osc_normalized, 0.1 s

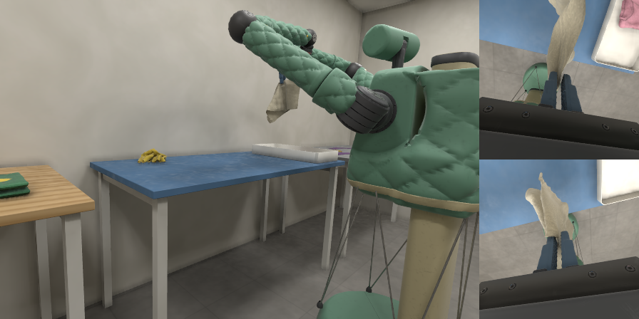R 674 -81 1272, -12 -1 -99, 1 -100 1, 8. L 554 -80 1273, 13 0 -99, 1 -100 0, 9. Base. Camera -309 1172 1040, 72 -68 -14, -69 -73 4

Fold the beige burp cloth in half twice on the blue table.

[0.001, 0.007, 0.000, 0.000, 0.000, 0.000, 0.89, 0.001, 0.006, 0.000, 0.000, 0.000, 0.000, 0.89, -0.022, 0.127, -0.002]
